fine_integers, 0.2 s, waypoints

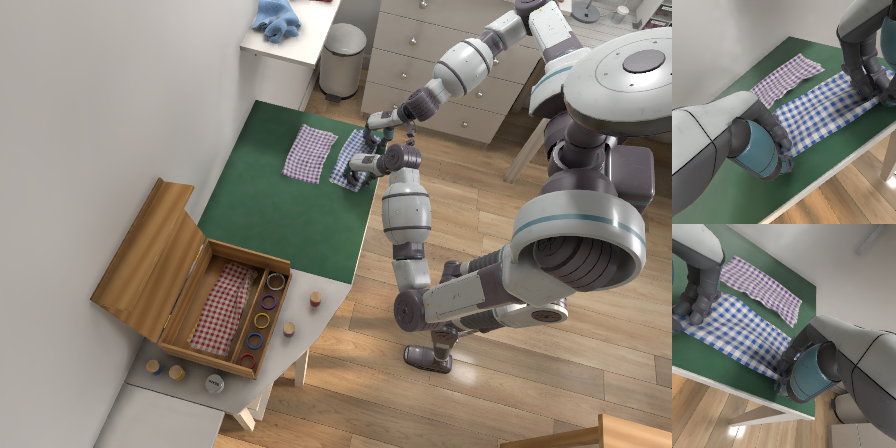R 502 -360 21, -3 1 -100, 100 -6 -3, 8, tips 21 44 153, 30 77 154, 6 68 155. L 513 -181 21, -1 -1 -100, -99 11 1, 11, tips 22 -43 153, 30 -75 155, 6 -73 154. Base. Camera 440 741 1328, 7 -49 -87, -95 -29 9
50186,-35951,2094,-22644,-21361,192,814,2147,4427,15317,2960,7722,15420,554,6840,15483,51253,-18144,2084,20847,-23320,-40,1084,2186,-4258,15304,2996,-7452,15508,571,-7311,15425,0,0,0

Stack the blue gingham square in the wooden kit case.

50170,-35953,1891,-22643,-21319,223,233,2147,4826,15317,2960,7777,15435,554,6245,15383,51129,-18179,1834,20809,-23309,-117,230,2182,-4562,15305,2996,-6802,15412,571,-6810,15425,-4,5,-1
